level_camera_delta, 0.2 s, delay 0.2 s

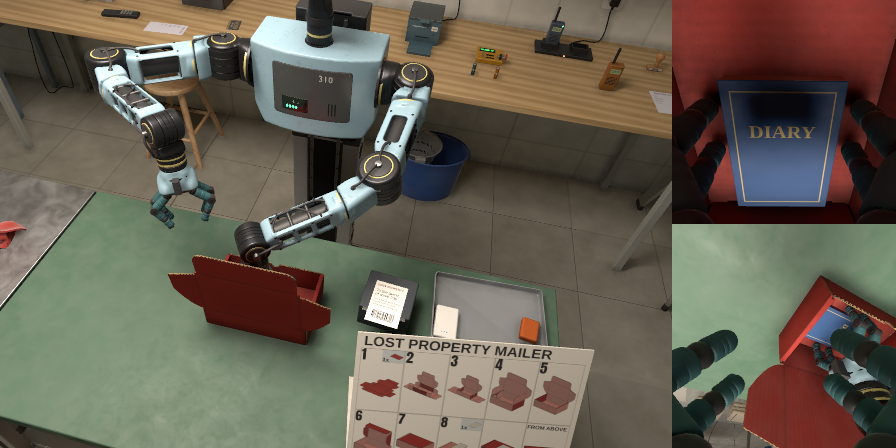R -294 862 788, 12 96 -24, 96 -5 28, 60, tips 19 -38 120, 19 38 120, -19 37 120, -19 -38 120. L -135 1043 690, 0 100 0, -22 0 -98, 94, tips 18 55 131, 19 -55 131, -19 -55 131, -19 55 132. Base. Camera 1882, 3 74 67, 100 -5 0

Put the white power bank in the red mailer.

R500500500500500500501t500500500i500500500m500499500r500500500 L529416498500500500501t500500500i500500500m500500500r500500500 B500500500
